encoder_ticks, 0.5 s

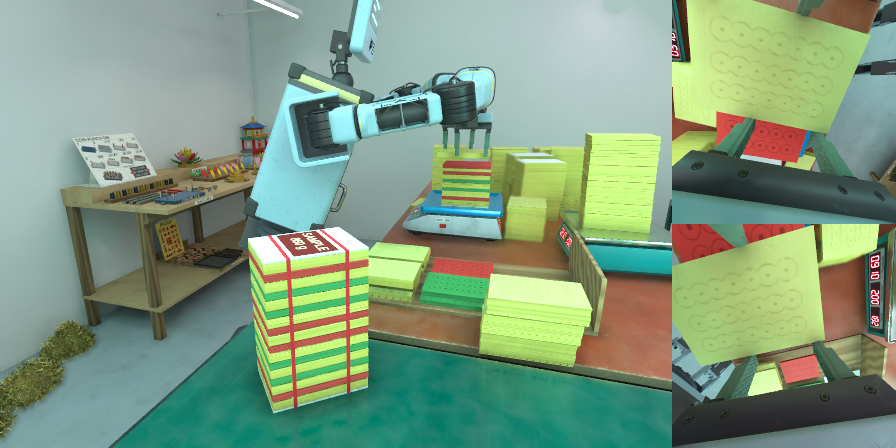R joints 121 11 -83 82 -82 101 2, 500 -11 310, 0 -3 -100, 94 -33 1, 76. L joints 127 30 -91 97 -77 96 -42, 490 128 308, 0 2 -100, -94 33 0, 75. Torso joints 448. Base. Camera 125 -1382 464, -4 96 -27, 100 4 -2
3427,2171,1099,2979,1111,3199,2065,76,3490,2389,1015,3149,1173,3140,1569,75,448,0,0,2048

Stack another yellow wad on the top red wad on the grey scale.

3427,2165,1100,2970,1112,3196,2064,76,3488,2391,1016,3147,1174,3136,1565,75,448,7,8,2067
